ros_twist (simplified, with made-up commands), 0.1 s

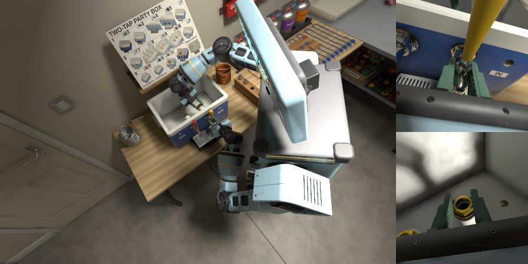R 463 -241 156, -50 -1 -86, -64 -66 38, 30. L 363 -144 163, 68 -63 -36, -68 -73 0, 23. Base. Camera 175 386 1079, 24 -42 -87, -96 -22 -16

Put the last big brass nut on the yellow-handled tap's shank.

right_twist: {linear: {x: 0.001, y: 0.002, z: 0.005}, angular: {x: -0.23, y: 0.22, z: 0.00}}
right_gripper: {position: 0.000}
left_twist: {linear: {x: 0.000, y: 0.000, z: 0.000}, angular: {x: 0.00, y: 0.00, z: 0.00}}
left_gripper: {position: 0.000}
cmd_vel: {linear: {x: 0.000, y: 0.000}, angular: {z: 0.00}}
